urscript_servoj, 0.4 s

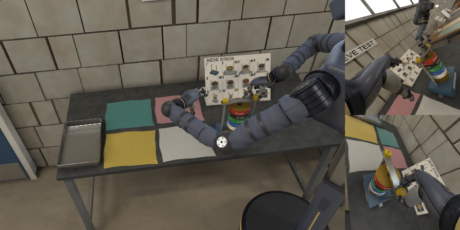R joints 54 37 -91 129 17 -88 87, 403 -68 286, 0 1 -100, 100 9 0, 19, tips 12 28 124, 24 59 125, 5 65 126, -10 43 56, -22 42 51. L joints 38 36 -29 63 117 -84 -89, 553 207 327, 2 -58 -82, -3 82 -58, 96, tips 15 12 123, 21 -106 124, 4 -106 125, -13 -107 122, -28 -104 102. Torso joints 911. Base. Camera -143 1088 1324, 51 -51 -69, -73 -69 -3
servoj([0.9404, 0.6407, -1.5804, 2.2459, 0.2885, -1.5372, 1.5235]) # right
rq_move(206) # right
set_thumb([0.012, 0.028, 0.124]) # right
set_index([0.024, 0.059, 0.125]) # right
set_middle([0.005, 0.065, 0.126]) # right
set_ring([-0.010, 0.043, 0.056]) # right
set_little([-0.022, 0.042, 0.051]) # right
servoj([0.6612, 0.6335, -0.5101, 1.0911, 2.0452, -1.4594, -1.5570]) # left
rq_move(0) # left
set_thumb([0.015, 0.012, 0.123]) # left
set_index([0.021, -0.106, 0.124]) # left
set_middle([0.004, -0.106, 0.125]) # left
set_ring([-0.013, -0.107, 0.122]) # left
set_little([-0.028, -0.104, 0.102]) # left
set_torso([0.911])
set_base([0.000, 0.000, 0.0000])

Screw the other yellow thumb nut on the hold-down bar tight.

servoj([0.9274, 0.6231, -1.5671, 2.2438, 0.2825, -1.6043, 1.5677]) # right
rq_move(245) # right
set_thumb([0.023, 0.052, 0.116]) # right
set_index([0.022, 0.049, 0.121]) # right
set_middle([0.005, 0.049, 0.119]) # right
set_little([-0.021, 0.042, 0.051]) # right
servoj([0.6594, 0.6342, -0.5105, 1.0979, 2.0441, -1.4557, -1.5533]) # left
set_base([0.000, 0.000, 0.0001])
